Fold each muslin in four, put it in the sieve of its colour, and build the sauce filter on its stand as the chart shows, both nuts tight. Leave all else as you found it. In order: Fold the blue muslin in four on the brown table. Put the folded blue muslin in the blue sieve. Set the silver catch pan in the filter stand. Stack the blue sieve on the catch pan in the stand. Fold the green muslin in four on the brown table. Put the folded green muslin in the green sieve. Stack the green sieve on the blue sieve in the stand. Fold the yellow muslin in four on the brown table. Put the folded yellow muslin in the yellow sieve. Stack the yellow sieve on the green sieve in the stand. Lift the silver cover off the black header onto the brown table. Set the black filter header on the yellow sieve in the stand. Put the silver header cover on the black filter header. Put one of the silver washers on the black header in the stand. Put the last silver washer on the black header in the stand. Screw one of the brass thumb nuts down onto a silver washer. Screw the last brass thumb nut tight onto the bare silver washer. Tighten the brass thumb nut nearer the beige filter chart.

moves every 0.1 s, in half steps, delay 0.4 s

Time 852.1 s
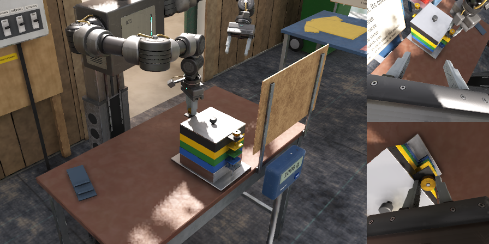C534 R508710581500600502455498590031e476625531 L555665626478571433405500532071e563619735

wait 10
R500500500500502500500
R500500500500510500500
R500500500500520500500
R500500500500524500500
R500500500500500500500
hold
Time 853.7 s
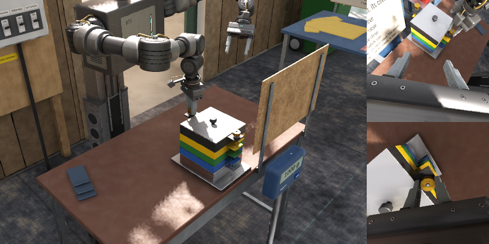C534 R507710581500600502456498590029e476625531 L555665626478571433405500532071e563619735

hold
hold
hold
R500500500500500500516
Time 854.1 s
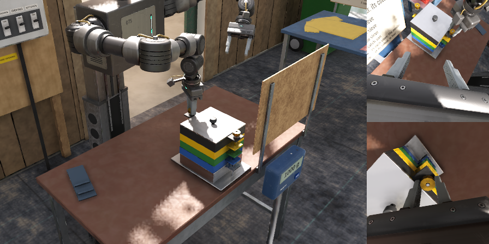C534 R508710581501600502464499593029e476625531 L555665626478571433405500532071e563619735

hold
hold
hold
hold
R500500500500490500500
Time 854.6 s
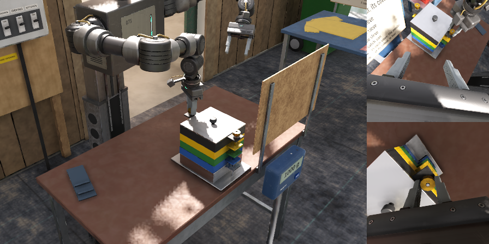C534 R508710581501600502461499592035e476625531 L555665626478571433405500532071e563619735

R499500498499450498500
R499500498499406498500
R498498501499382496500
R498500501499376496500
R500500500499386496500
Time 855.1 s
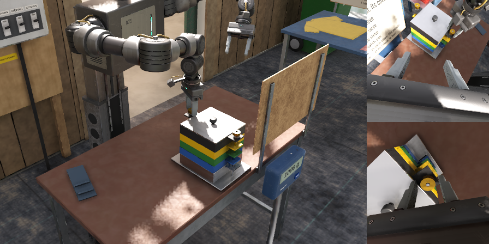C534 R508710581501600502459499591045e476625531 L555665626478571433405500532071e563619735

R500500500499426498500
hold
R499500498
hold
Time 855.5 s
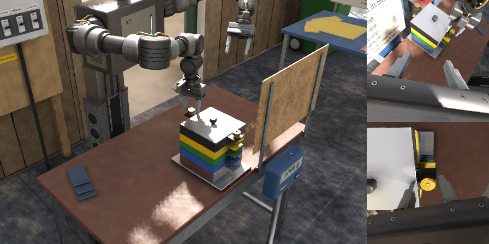C534 R508710581502600502410501543045e476623531 L555665626478571433405500532071e563619735

hold
R500500500500500500460
R500500500500500500460
R500500500500500500460
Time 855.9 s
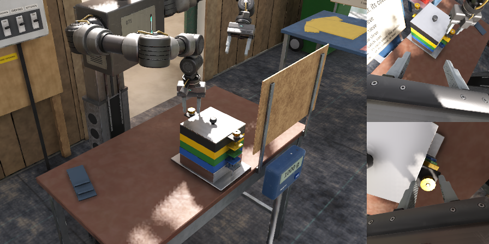C534 R508710581502600502401502512045e476622531 L555665626478571433405500532071e563619735

R500500500500500500460
R500500500500500500471
hold
hold
hold
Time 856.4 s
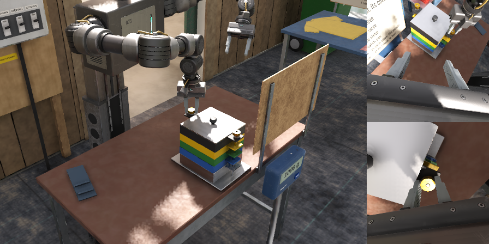C534 R508710581502600502401501512029e476622531 L555665626478571433405500532071e563619735

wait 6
R500500500500502500500
R500500500500510500500
R500500500500520500500
R500500500500524500500
R500500500501526502500
R500500500501526502500
R500500500500496500500
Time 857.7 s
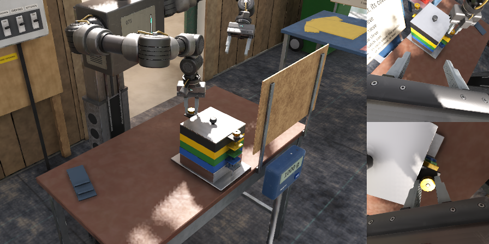C534 R508710581502600502401501514028e476622531 L555665626478571433405500532071e563619735

hold
hold
hold
hold
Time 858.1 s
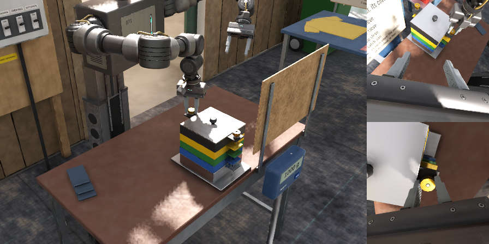C534 R507710581501600502404501529029e476623531 L555665626478571433405500532071e563619735

R500500500499496498516
hold
hold
hold
hold
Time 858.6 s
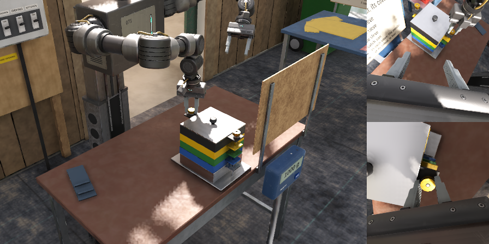C534 R507710581501600502403501524028e476623531 L555665626478571433405500532071e563619735

hold
R500500500500500500460
R500500500500500500460
R500500500500500500460
R500500500500500500464
R500500500
